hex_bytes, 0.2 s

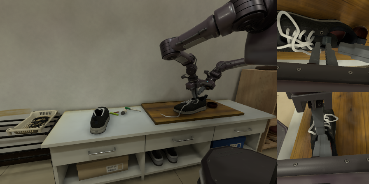R 471 252 976, -69 64 -33, -43 0 90, 0. L 434 268 954, 30 94 16, 85 -34 41, 11. Base. Camera 808, 1 25 97, 100 -2 0

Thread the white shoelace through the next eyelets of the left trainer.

800800800800800800FF282C7F288C80089B80FE59800800800
